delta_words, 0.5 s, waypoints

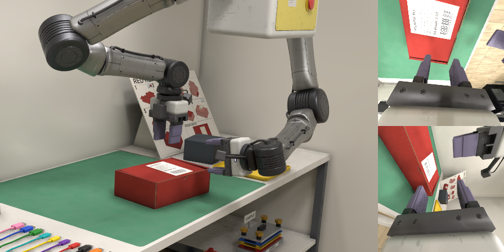R 94 404 1621, -77 17 62, -13 -99 11, 65. L -35 369 1656, -1 100 0, 78 0 -63, 43. Camera 546, 1 20 98, 100 -7 0

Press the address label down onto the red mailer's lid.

R right 0 open 5 L left 10 up 14 near 12 tipaway 0 open 28
